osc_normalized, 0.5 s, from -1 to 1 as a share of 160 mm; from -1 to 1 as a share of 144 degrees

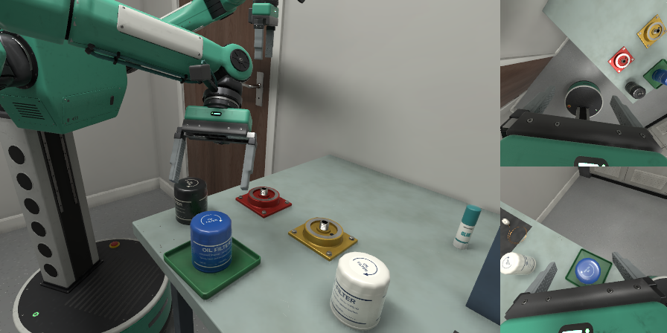R 666 -335 179, 7 -62 -78, -99 -11 0, 110. L 638 119 357, 0 0 -100, 0 -100 0, 110. Camera 849 -747 396, -25 89 -40, 96 28 3

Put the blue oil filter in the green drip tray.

done
